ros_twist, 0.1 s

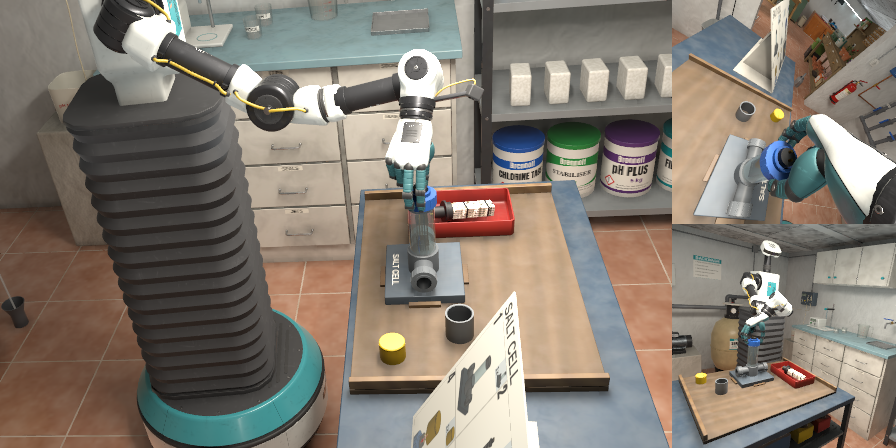R 550 -473 203, 1 -1 -100, -33 -94 0, 53, tips 13 11 124, 24 80 126, 5 79 125, -10 42 56, -22 42 51. Base. Camera 439 -1656 949, -3 83 -56, 99 -2 -10

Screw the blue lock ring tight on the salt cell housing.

twist: {linear: {x: -0.001, y: 0.005, z: 0.002}, angular: {x: 0.01, y: 0.00, z: 0.87}}
gripper: {position: 0.063}
thumb: {thumb_x: 0.005, thumb_y: -0.030, thumb_z: 0.000}
index: {index_x: 0.001, index_y: 0.026, index_z: 0.001}
middle: {middle_x: -0.001, middle_y: 0.037, middle_z: 0.001}
ring: {ring_x: 0.004, ring_y: -0.004, ring_z: 0.012}
little: {little_x: 0.000, little_y: 0.000, little_z: 0.000}
cmd_vel: {linear: {x: 0.000, y: 0.000}, angular: {z: 0.00}}
